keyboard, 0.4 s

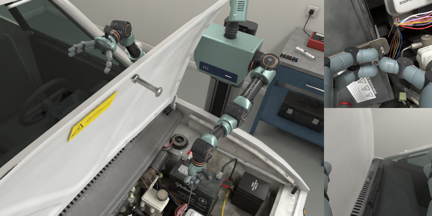R -235 585 854, -39 7 -92, -90 -26 36, 126, tips 0 -75 146, 12 74 147, -12 74 147. L 198 1134 704, -4 100 -6, -80 -7 -59, 1, tips 0 10 129, 12 -8 131, -12 -8 131. Camera 2059, 3 69 73, 100 -5 0

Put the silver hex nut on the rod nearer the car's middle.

L> a4 f1 s10 x1
